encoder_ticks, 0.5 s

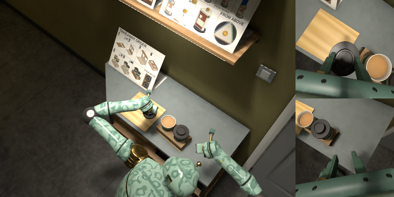R joints 121 9 -75 107 -127 101 14, 489 96 225, 27 37 -89, 82 -58 0, 36. L joints 77 113 -49 134 -122 90 35, 419 485 160, 33 22 -92, 54 -84 -1, 50. Torso joints 110. Base. Camera -121 -254 1615, 33 46 -82, 81 -59 -1
3420,2147,1197,3270,598,3198,2207,36,2928,3337,1492,3578,660,3077,2442,50,110,0,0,2048

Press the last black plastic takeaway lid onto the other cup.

3419,2148,1198,3270,598,3198,2207,36,2916,3305,1534,3593,664,3100,2422,48,110,0,0,2048
